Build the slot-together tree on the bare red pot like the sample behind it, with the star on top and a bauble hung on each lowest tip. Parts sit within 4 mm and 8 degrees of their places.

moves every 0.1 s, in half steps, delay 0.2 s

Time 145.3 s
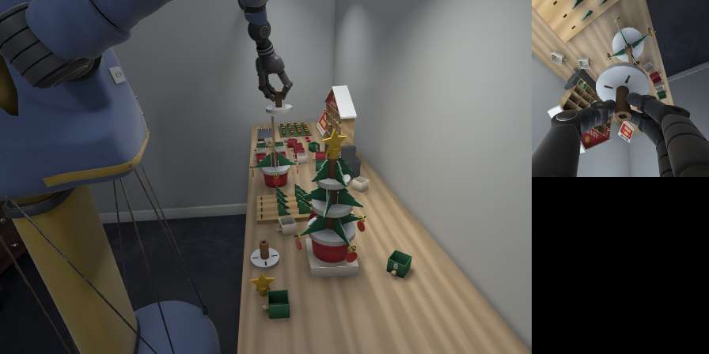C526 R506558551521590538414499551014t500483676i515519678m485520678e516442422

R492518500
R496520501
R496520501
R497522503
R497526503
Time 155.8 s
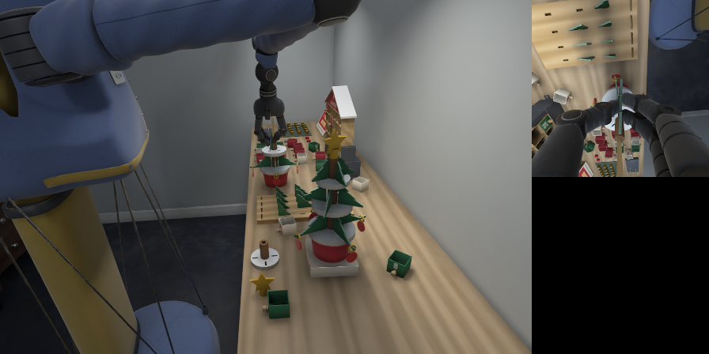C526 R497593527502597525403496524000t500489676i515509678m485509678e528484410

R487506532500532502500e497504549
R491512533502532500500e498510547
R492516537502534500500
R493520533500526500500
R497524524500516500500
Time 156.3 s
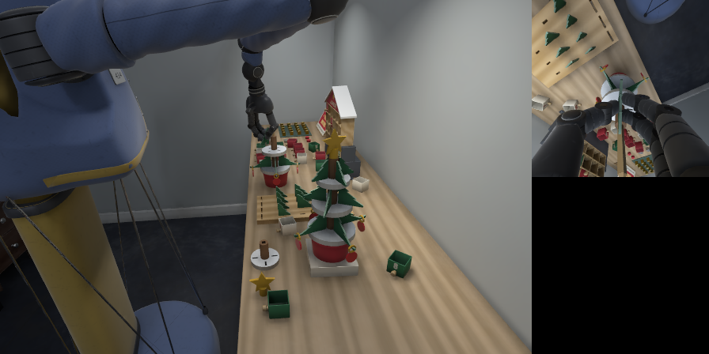C526 R493594539511597523419496558000t500489676i515509678m485509678e527485427

R501524515
R503524507
R502516502500500498500
hold
hold
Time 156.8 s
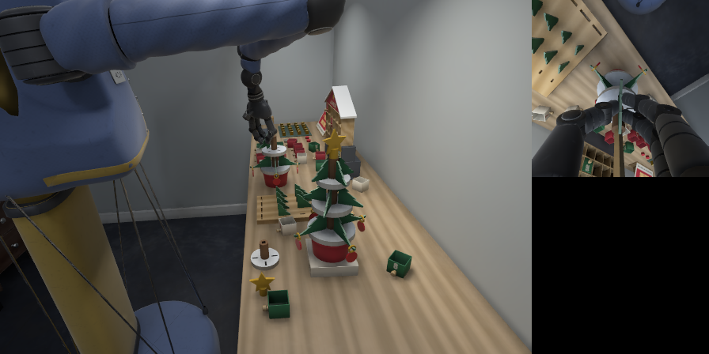C526 R493601543513597521426495567000t500489676i515509678m485509678e527490431

hold
hold
hold
R499502504
R500504508
R500506508500502502500
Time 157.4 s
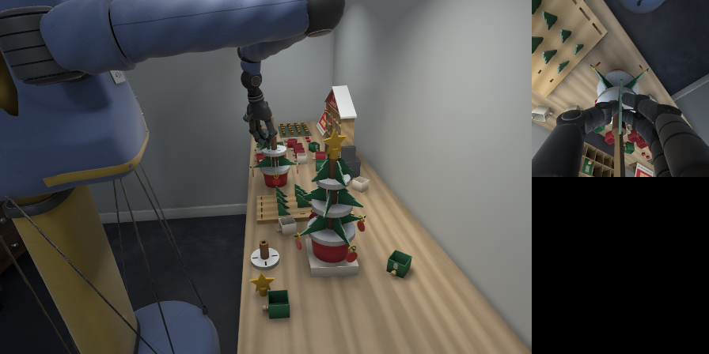C526 R494602543513597521426496567000t500489676i515509678m485509678e527490432

R501506506
R499506504
R497506503
R498508502
R498508502
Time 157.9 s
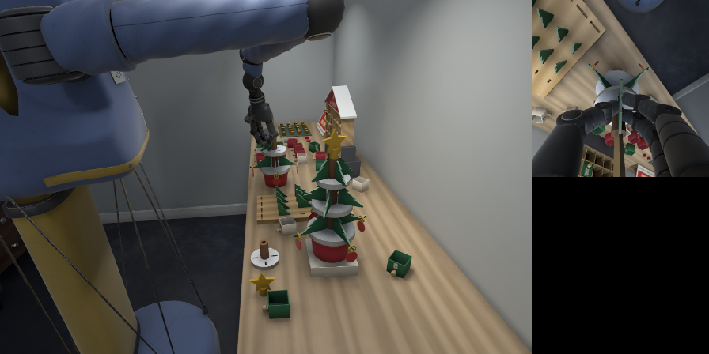C526 R494604545513597521426495567000t500489676i515509678m485509678e527492433

R498508502502502500500
R498508502
R498508502500502500500
R495506503498504500500
R495504503
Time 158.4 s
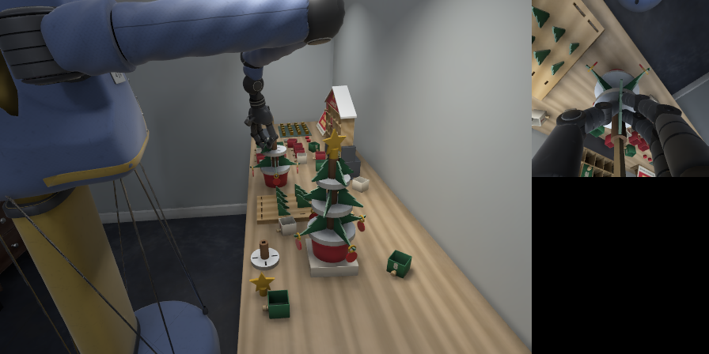C526 R494607545513597522427494568000t500489676i515509678m485509678e527494432

hold
hold
Rt500511495i500492496m500492496
R498500502500500498500t500501500i500499500m500499500
Rt500499500i500501500m500501500
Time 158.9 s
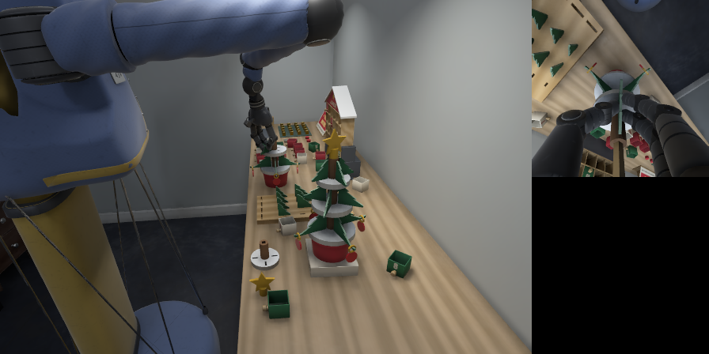C526 R494607545513597521428495569000t500489676i515510678m485510677e527495433

R498496502500500500500t500497500i500502500m500502500
R496480499t500497500i500503500m500503500
R495462497t500495500i500505500m500505500e500472490
R493450496m500505500
R491450496500498500500
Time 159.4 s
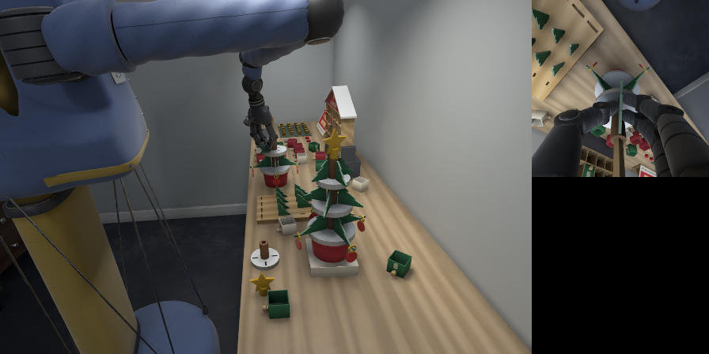C526 R494604544513597521428495569006t500485676i515514678m485513678e527491433

R495458493500492500500i500502500
R503468486500484500500
R507476479498474500500
R510482474498468500500
R512490472500466500500
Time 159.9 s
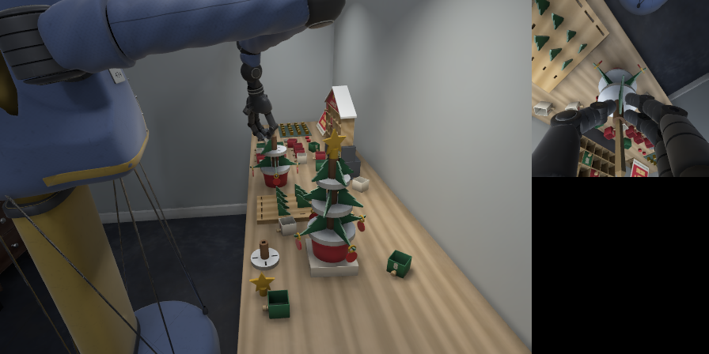C526 R494594541511597523420495560013t500482676i515517678m485517678e527485426

R517498469500460500500e504502435
R524508456498448498500e503502425
R531518443498438498500e501512414
R539526437500432498500e499516405
R540530439500432498500
